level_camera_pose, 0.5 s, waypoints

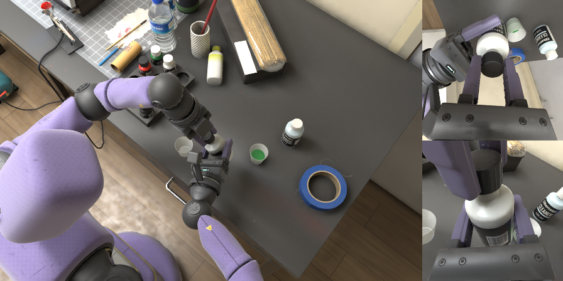R 20 811 352, 26 12 96, 89 -42 -19, 43. L -9 756 348, 41 91 -8, 65 -22 73, 25. Camera 920, 0 91 41, 100 0 0
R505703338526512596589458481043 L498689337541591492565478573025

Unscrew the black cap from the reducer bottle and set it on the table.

R505703338526512596589458481037 L493683340539592492565478572000
